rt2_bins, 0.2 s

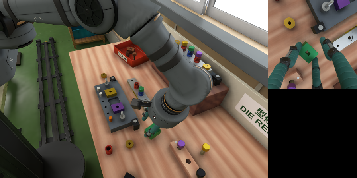R 527 -289 61, -7 32 -94, -24 91 33, 54. Base. Camera 336 -571 580, 28 65 -70, 92 -39 1

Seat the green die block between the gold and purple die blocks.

0 118 156 145 128 127 119 163 128 128 128
